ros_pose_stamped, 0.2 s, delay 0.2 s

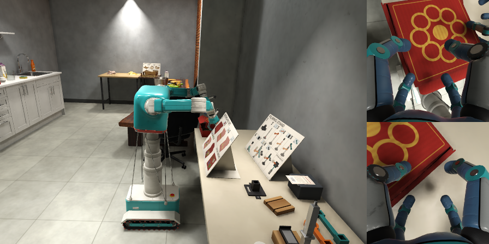R 511 -90 91, 37 36 -85, 15 -93 -33, 63, tips 0 -38 123, 38 0 123, 0 38 123, -38 0 123. L 467 85 166, 31 -37 -88, 50 -72 48, 63, tips 0 38 123, 39 0 123, 0 -38 123, -39 0 123. Base. Camera 180 -1750 700, 4 95 -32, 100 -3 3
right_pose: {position: {x: 0.5113, y: -0.0899, z: 0.0911}, orientation: {x: -0.962, y: -0.041, z: -0.202, w: 0.180}}
right_gripper: {position: 0.0631}
right_thumb: {thumb_x: 0.0000, thumb_y: -0.0385, thumb_z: 0.1233}
right_index: {index_x: 0.0380, index_y: 0.0000, index_z: 0.1233}
right_middle: {middle_x: 0.0000, middle_y: 0.0380, middle_z: 0.1230}
right_ring: {ring_x: -0.0382, ring_y: 0.0000, ring_z: 0.1231}
left_pose: {position: {x: 0.4666, y: 0.0849, z: 0.1664}, orientation: {x: 0.923, y: 0.296, z: 0.092, w: 0.229}}
left_gripper: {position: 0.0630}
left_thumb: {thumb_x: 0.0000, thumb_y: 0.0383, thumb_z: 0.1232}
left_index: {index_x: 0.0385, index_y: 0.0000, index_z: 0.1229}
left_middle: {middle_x: 0.0000, middle_y: -0.0380, middle_z: 0.1231}
left_ring: {ring_x: -0.0389, ring_y: 0.0000, ring_z: 0.1230}
base: {forward: 0.0000, left: 0.0000, turn_left: 0.000}

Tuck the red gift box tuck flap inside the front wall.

right_pose: {position: {x: 0.5111, y: -0.0897, z: 0.0903}, orientation: {x: -0.962, y: -0.042, z: -0.202, w: 0.179}}
right_gripper: {position: 0.0649}
right_thumb: {thumb_x: 0.0000, thumb_y: -0.0397, thumb_z: 0.1237}
right_index: {index_x: 0.0375, index_y: 0.0000, index_z: 0.1230}
right_middle: {middle_x: 0.0000, middle_y: 0.0384, middle_z: 0.1230}
right_ring: {ring_x: -0.0386, ring_y: 0.0000, ring_z: 0.1232}
left_pose: {position: {x: 0.4347, y: 0.0457, z: 0.1676}, orientation: {x: 0.906, y: 0.346, z: 0.071, w: 0.234}}
left_gripper: {position: 0.0635}
left_thumb: {thumb_x: 0.0000, thumb_y: 0.0386, thumb_z: 0.1232}
left_index: {index_x: 0.0388, index_y: 0.0000, index_z: 0.1230}
left_middle: {middle_x: 0.0000, middle_y: -0.0384, middle_z: 0.1231}
left_ring: {ring_x: -0.0389, ring_y: 0.0000, ring_z: 0.1227}
base: {forward: -0.0001, left: 0.0000, turn_left: 0.000}
